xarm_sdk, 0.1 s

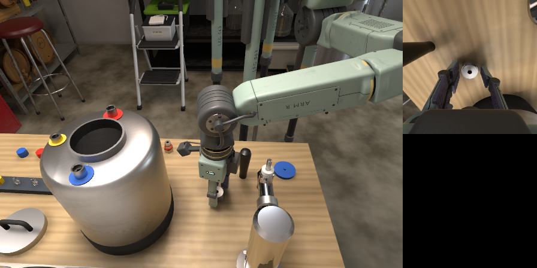R 437 -464 27, 0 0 -100, 69 -72 0, 46. Base. Camera 744 -640 553, -66 31 -69, 46 89 -4
arm.set_servo_cartesian([437.5, -464.1, 26.6, -179.8, 0.0, 43.6])
arm.set_gripper_position(328)
base.move(0.0, 0.0, 0.0)

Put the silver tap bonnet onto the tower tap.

arm.set_servo_cartesian([437.4, -464.2, 22.4, -179.8, 0.0, 44.9])
arm.set_gripper_position(179)
base.move(-0.1, 0.0, 0.0)
